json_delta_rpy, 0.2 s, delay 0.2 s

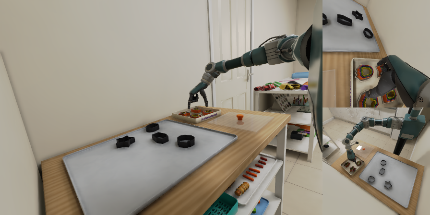R 561 -487 940, -1 0 -100, 79 61 -1, 62, tips 15 -6 124, 15 99 125, 6 44 74, -10 41 64, -22 40 58. Base. Camera 128 314 1147, 65 -73 -21, -75 -65 -12

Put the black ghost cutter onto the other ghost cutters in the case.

{"arm": {"position": {"x": 23.5, "y": 49.9, "z": -0.5}, "rotation": {"roll": 0.2, "pitch": 0.0, "yaw": 3.0}, "ring": {"ring_x": 0.0, "ring_y": -1.0, "ring_z": 0.6}, "little": {"little_x": 0.1, "little_y": -1.2, "little_z": 1.2}}}
